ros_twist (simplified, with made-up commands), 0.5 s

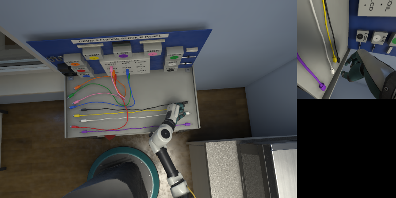R 331 -505 60, -7 -78 -62, 100 -9 0, 10, tips 16 29 124, 15 65 125, 6 43 74, -10 40 66, -22 39 59. Base. Camera 236 -290 1270, 17 -6 -98, -32 -95 0

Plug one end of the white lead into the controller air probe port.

twist: {linear: {x: -0.018, y: -0.018, z: -0.031}, angular: {x: 0.00, y: -0.01, z: -0.22}}
gripper: {position: 0.010}
thumb: {thumb_x: 0.000, thumb_y: 0.000, thumb_z: 0.000}
index: {index_x: 0.000, index_y: 0.000, index_z: 0.000}
middle: {middle_x: 0.000, middle_y: 0.000, middle_z: 0.000}
ring: {ring_x: 0.000, ring_y: 0.000, ring_z: 0.000}
little: {little_x: 0.000, little_y: 0.000, little_z: 0.000}
cmd_vel: {linear: {x: 0.000, y: 0.000}, angular: {z: 0.000}}
